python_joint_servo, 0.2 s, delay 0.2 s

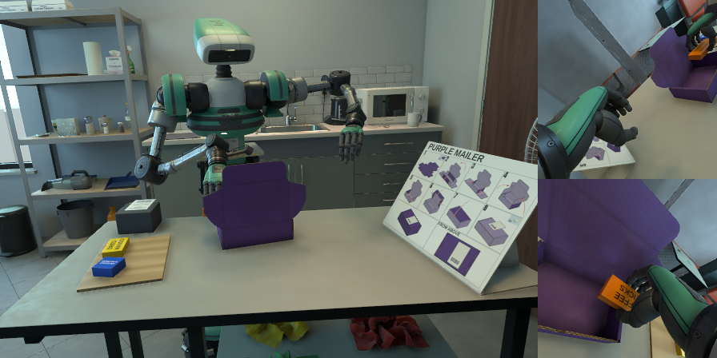R joints 25 23 -40 116 -5 -88 53, 493 -94 105, 14 -3 -99, 97 -17 15, 44, tips 15 18 124, 21 76 125, 4 77 125, -13 76 122, -27 75 109. L joints 48 101 -63 119 145 -16 -63, 459 322 210, 34 -25 -91, -75 51 -42, 32, tips 15 -24 124, 21 -70 125, 4 -70 125, -12 -71 121, -28 -73 109. Torso joints 284. Base. Camera 1509 -209 456, -94 24 -25, 26 97 -5
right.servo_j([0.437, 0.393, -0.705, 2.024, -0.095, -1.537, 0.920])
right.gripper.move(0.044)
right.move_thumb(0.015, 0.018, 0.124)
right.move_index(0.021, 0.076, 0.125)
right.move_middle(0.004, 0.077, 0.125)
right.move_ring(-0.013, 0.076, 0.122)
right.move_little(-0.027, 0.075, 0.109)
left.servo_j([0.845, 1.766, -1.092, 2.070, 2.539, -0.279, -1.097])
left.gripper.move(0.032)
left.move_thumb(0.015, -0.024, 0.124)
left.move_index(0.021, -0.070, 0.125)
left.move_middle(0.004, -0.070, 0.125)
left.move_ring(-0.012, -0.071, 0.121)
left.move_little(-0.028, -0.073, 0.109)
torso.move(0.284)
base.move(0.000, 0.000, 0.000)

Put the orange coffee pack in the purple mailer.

right.servo_j([0.491, 0.306, -0.814, 1.953, -0.105, -1.470, 0.865])
right.gripper.move(0.029)
right.move_thumb(0.015, 0.026, 0.123)
right.move_index(0.021, 0.071, 0.124)
right.move_middle(0.004, 0.076, 0.125)
right.move_ring(-0.013, 0.075, 0.122)
right.move_little(-0.028, 0.074, 0.109)
left.servo_j([0.842, 1.765, -1.091, 2.072, 2.535, -0.276, -1.095])
left.move_thumb(0.015, -0.023, 0.124)
torso.move(0.285)
